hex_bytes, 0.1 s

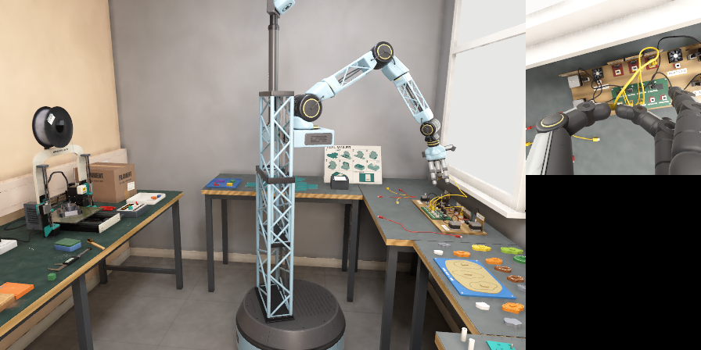R 970 424 1927, 30 95 4, -37 15 -92, 6, tips 0 -16 159, 30 99 174, 0 13 161, -30 99 174. Base. Camera 635, 0 21 98, 100 0 0

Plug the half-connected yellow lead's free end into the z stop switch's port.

8867EF9067CC8BB750FFF8008107E88007F18028007E67F3800800800800800800
